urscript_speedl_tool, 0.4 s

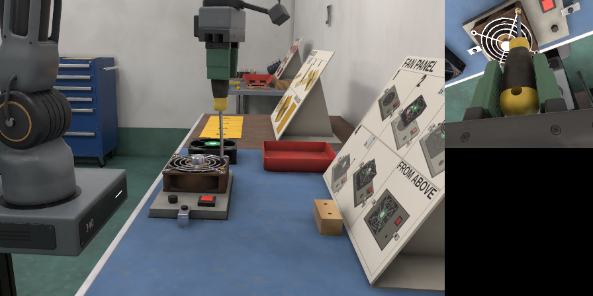R 0 48 722, -1 100 1, -31 0 -95, 31. Base. Camera 288, 0 25 97, 100 -1 0

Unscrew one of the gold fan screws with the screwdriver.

speedl(in_tool([0.000, -0.002, 0.002, 0.02, 0.00, 1.62]), a=5)
rq_move(196)
set_base([0.000, 0.000, 0.000])
